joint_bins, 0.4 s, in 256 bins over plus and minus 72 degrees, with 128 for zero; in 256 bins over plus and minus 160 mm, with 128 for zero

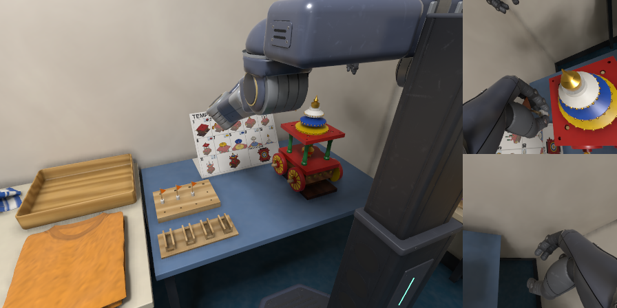R joints 73 94 -70 94 67 -85 49, 513 -420 402, -1 0 -100, 87 -50 -1, 42, tips 15 18 124, 23 76 125, 6 75 125, -10 40 66, -21 39 60. L joints -1 65 -53 78 59 -80 -7, 481 -133 295, -1 1 -100, -33 94 1, 5, tips 16 -35 124, 24 -53 126, 6 -56 125, -10 -43 56, -22 -42 51. Torso joints 659. Base. Camera -343 458 625, 82 -30 -49, -35 -94 -2

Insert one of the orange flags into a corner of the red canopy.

128 128 128 128 128 128 128 111 128 128 128 128 128 128 128 128 128 128 128 128 128 128 128 103 136 127 99 125 142 129 0 129 125 127 127 130 127 128 129 127 128 128 128 128 128 128 127 128 128 128
